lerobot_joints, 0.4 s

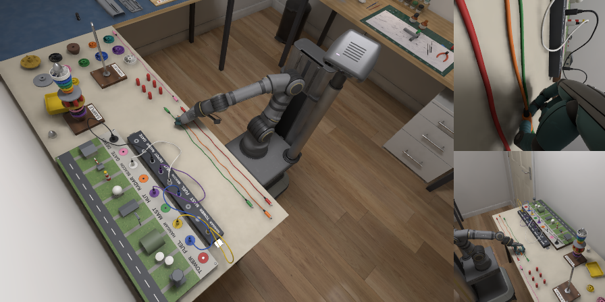R joints 7 -29 -17 132 -46 30 -8, 355 -224 4, -1 -67 -75, 100 -2 0, 1, tips 15 29 90, 16 49 92, 5 37 55. Torso joints 231. Base. Camera 805 411 987, -43 -33 -84, -75 65 13
{"j1.pos": 7.1, "j2.pos": -28.9, "j3.pos": -16.8, "j4.pos": 132.3, "j5.pos": -46.2, "j6.pos": 29.9, "j7.pos": -8.0, "grip.pos": 2, "thumb_x.pos": 14.8, "thumb_y.pos": 29.1, "thumb_z.pos": 90.0, "index_x.pos": 15.8, "index_y.pos": 49.4, "index_z.pos": 91.7, "middle_x.pos": 5.5, "middle_y.pos": 36.6, "middle_z.pos": 54.5, "t1.pos": 230.8, "forward.pos": 0.0, "left.pos": 0.0, "turn_left.pos": 0.0}

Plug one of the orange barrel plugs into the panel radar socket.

{"j1.pos": 1.7, "j2.pos": -22.2, "j3.pos": -18.4, "j4.pos": 112.8, "j5.pos": -33.4, "j6.pos": 45.0, "j7.pos": -9.9, "grip.pos": 0, "thumb_x.pos": 14.9, "thumb_y.pos": 32.1, "thumb_z.pos": 89.0, "index_x.pos": 16.2, "index_y.pos": 45.2, "index_z.pos": 89.7, "middle_x.pos": 5.5, "middle_y.pos": 37.6, "middle_z.pos": 53.0, "t1.pos": 231.0, "forward.pos": 0.0, "left.pos": 0.0, "turn_left.pos": 0.0}
